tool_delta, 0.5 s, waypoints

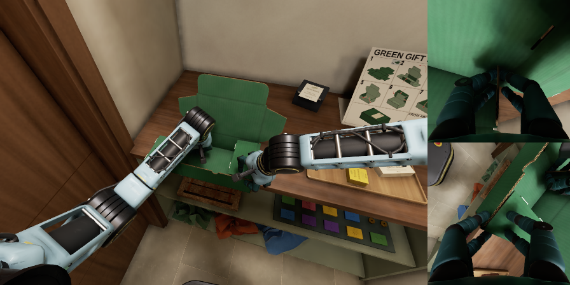R 107 523 317, -17 92 36, -40 -40 83, 26, tips 19 -22 131, 19 20 130, -19 18 130, -19 -20 130. L -59 582 468, -9 93 36, -98 -2 -21, 0, tips 17 5 130, 19 -7 129, -19 -14 131, -19 13 132. Base. Head 10 50. Camera 1426, 0 77 64, 100 0 0

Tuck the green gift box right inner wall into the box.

R501502531545502502492t500501500i500502501m500503501r500500501 L508500514500502500500t501478489i500531477m500500500r500501500 B500500500
